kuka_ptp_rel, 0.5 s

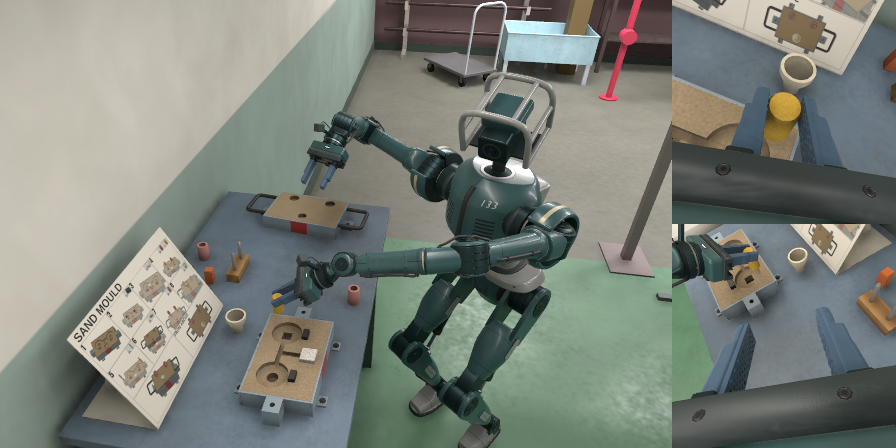R joints 140 82 -106 119 -82 62 17, 463 -300 318, 75 34 -57, 41 -91 0, 54. L joints 102 -1 -117 54 -100 23 43, 708 -102 142, 71 -47 -52, -55 -84 1, 26. Torso joints 333. Base. Camera 1175 828 1067, -48 -68 -56, -82 57 1

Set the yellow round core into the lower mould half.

R: PTP_REL {A1 0.31, A2 0.31, A3 0.24, A4 0.40, A5 0.04, A6 0.36, A7 0.16}
L: PTP_REL {A1 0.52, A2 0.29, A3 -0.25, A4 0.98, A5 -0.97, A6 -0.01, A7 1.39}
L: GRIP(15.9)
SET_base({forward 72.8, left -29.5, turn_left 10.34})
